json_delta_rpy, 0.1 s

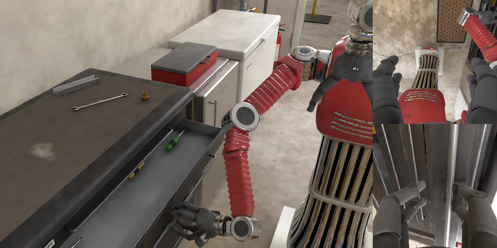R 607 -480 713, 0 -95 -30, 0 -30 95, 32, tips 18 -24 147, 18 24 146, -18 24 147, -18 -24 147. L 464 -84 1139, 0 0 -100, 0 -100 0, 126, tips 18 74 147, 18 -74 147, -18 -74 147, -18 74 147. Camera 1300 -103 1558, -77 -37 -52, -44 90 0

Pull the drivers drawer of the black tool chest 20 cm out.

{"right": {"position": {"x": -0.1, "y": 1.9, "z": 0.0}, "grip": 0.22}}
